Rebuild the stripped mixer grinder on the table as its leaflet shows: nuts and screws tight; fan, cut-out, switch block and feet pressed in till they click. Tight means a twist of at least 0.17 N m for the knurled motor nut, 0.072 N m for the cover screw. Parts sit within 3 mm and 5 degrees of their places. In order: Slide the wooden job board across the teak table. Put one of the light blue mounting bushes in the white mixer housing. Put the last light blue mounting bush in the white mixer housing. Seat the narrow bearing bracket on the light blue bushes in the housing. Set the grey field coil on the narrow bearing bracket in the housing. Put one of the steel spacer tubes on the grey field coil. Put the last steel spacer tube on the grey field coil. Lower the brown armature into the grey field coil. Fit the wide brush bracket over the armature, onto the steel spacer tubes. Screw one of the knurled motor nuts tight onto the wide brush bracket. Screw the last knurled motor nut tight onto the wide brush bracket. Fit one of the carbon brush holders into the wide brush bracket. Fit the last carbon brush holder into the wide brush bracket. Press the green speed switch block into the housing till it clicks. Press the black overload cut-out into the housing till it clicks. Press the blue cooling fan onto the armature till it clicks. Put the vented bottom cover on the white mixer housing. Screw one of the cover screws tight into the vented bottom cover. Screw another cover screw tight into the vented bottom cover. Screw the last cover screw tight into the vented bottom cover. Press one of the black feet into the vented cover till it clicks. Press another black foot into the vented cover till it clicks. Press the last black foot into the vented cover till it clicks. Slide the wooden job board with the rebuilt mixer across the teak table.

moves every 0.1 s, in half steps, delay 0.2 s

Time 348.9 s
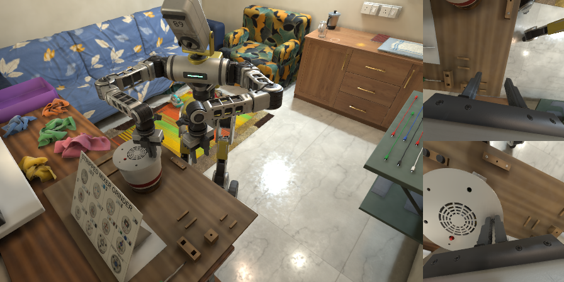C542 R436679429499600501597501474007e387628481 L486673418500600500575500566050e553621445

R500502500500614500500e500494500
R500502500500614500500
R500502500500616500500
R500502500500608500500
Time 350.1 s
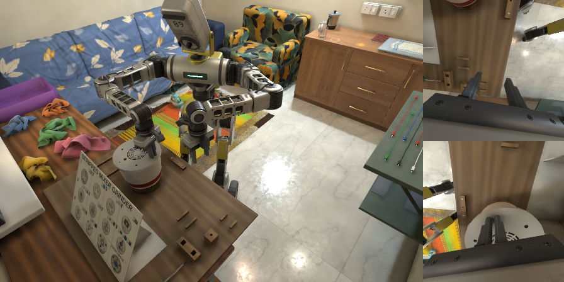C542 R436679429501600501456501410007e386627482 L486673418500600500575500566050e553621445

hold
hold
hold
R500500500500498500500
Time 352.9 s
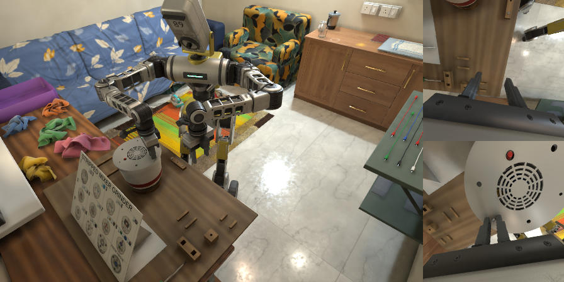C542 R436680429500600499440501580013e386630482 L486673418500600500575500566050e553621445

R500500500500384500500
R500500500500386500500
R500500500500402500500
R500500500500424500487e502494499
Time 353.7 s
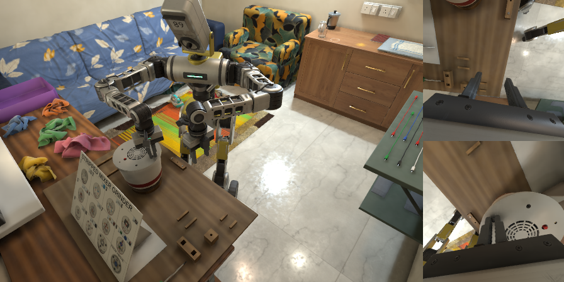C542 R436680429501600500412501452008e386630482 L486673418500600500575500566050e553621445

R500500500500526500500
R500500500500560500500
R500500500500588500500
R500500500500606500500
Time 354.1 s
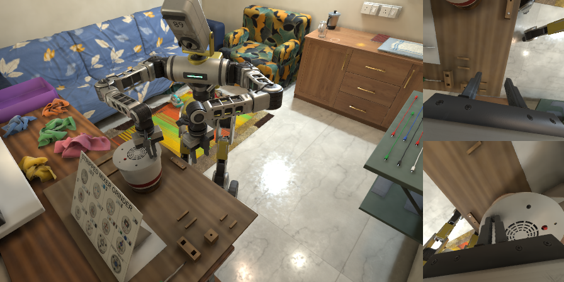C542 R436680429501600500409501458008e386630482 L486673418500600500575500566050e553621445

R500500500500614500500
R500500500500616500500
R500500500500616500500
R502500499500616500500
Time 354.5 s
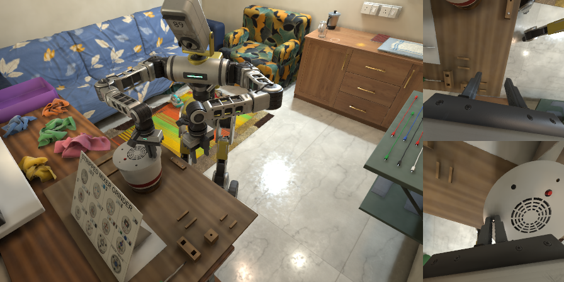C542 R436680429501600499404501529008e386630482 L486673418500600500575500566050e553621445

R502500499500616500500
R502500499500614500500
R502500499500614500500e502494499
R502500499500616500500
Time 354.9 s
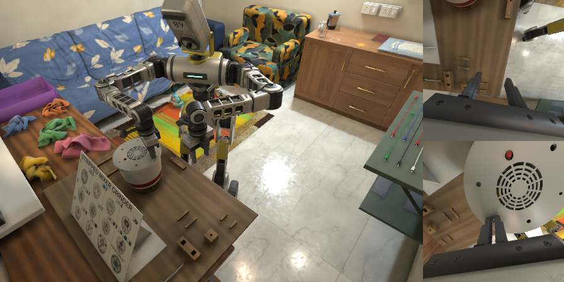C542 R435680429500600499459501591008e386630482 L486673418500600500576500566050e553621445

R502500499497616499500
R502500499497616499500
R502500499500616500500
R502500499500616500500e501492502
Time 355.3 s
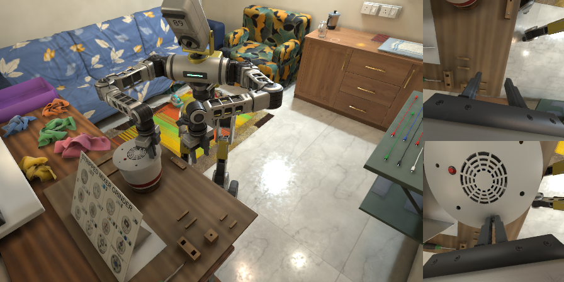C542 R435680429499600500551501586008e386629481 L486673418500600500575500566050e553621444

R502500499500616500500
R502500499498616501500
R500500500498616501500
R500500500498616501500
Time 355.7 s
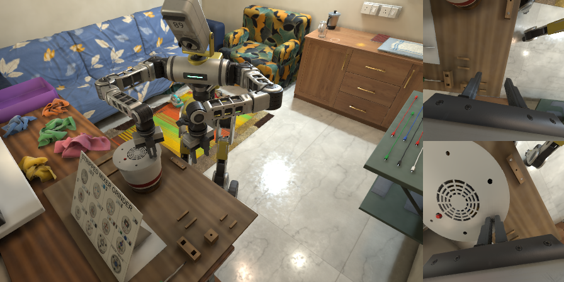C542 R436680429499600501598501518008e387628481 L486673418500600500575500566050e553621445

R500500500500616500500
R500500500500616500500
R500500500500616500500
R500500500500616500500
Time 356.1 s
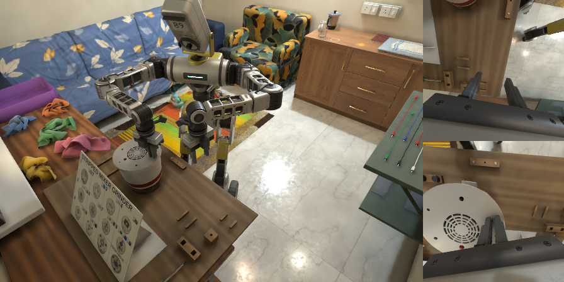C542 R436680429499600501584501446008e387628481 L486673418500600500575500566050e553621445

R500500500500616500500
R500500500500614500500
R500500500500598500500
R500500500500576500500
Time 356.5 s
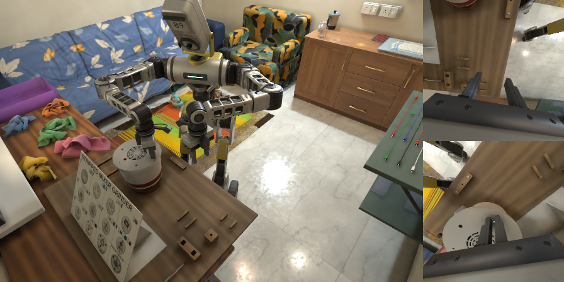C542 R436680429501600501515501401008e386627482 L486673418500600500575500566050e553621445

R500500500500546500500
hold
hold
R500500500500500500510
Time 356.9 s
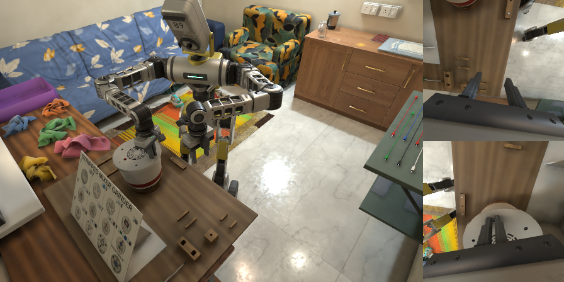C542 R436680429501600501459501409008e386627482 L486673418500600500575500566050e553621445

R500500500500500500505
hold
hold
R500500500500498500500
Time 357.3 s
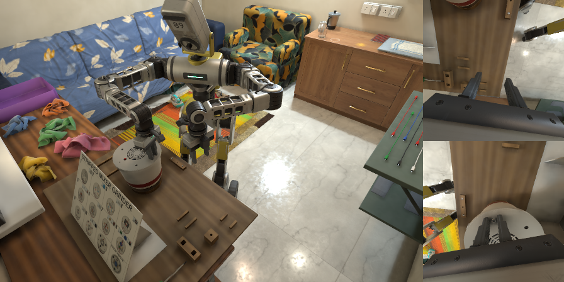C542 R436680429501600501458501409014e386627482 L486673418500600500575500566050e553621445

R500500500500474500500
R500500500500440500500
R500500500500412500500
R500500500500396500500
